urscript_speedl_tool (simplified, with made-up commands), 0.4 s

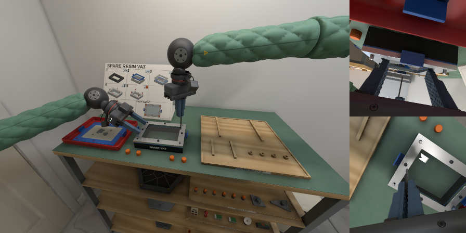R 21 245 434, 0 100 0, -81 0 -59, 3. L -147 320 450, 81 57 -13, 16 0 99, 60. Base. Camera 379, 0 51 86, 100 0 0

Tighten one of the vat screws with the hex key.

right: speedl(in_tool([-0.001, -0.003, 0.003, 0.00, 0.00, 0.00]), a=5)
right: rq_move(255)
left: speedl(in_tool([0.002, 0.004, 0.001, 0.00, 0.00, 0.00]), a=5)
left: rq_move(115)
set_base([0.000, 0.000, 0.000])
